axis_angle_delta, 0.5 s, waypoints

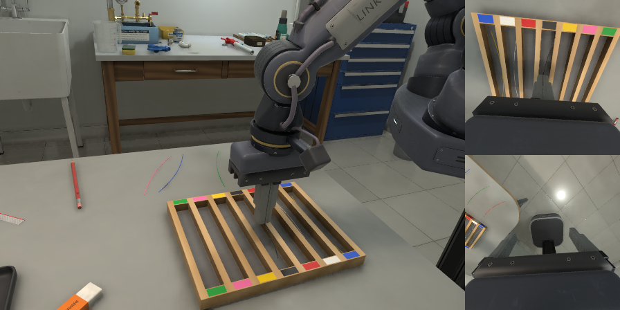R 444 31 1078, 0 0 -100, 0 -100 0, 110. L 402 512 843, 0 0 -100, 76 65 0, 0. Camera 336 927 1162, 25 -85 -47, -94 -32 8

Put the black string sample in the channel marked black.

right position: 0.0 0.0 0.0
left position: 0.1 0.1 -1.6; rotation: -0.07 0.26 -0.96 1.1; gripper: 0.1
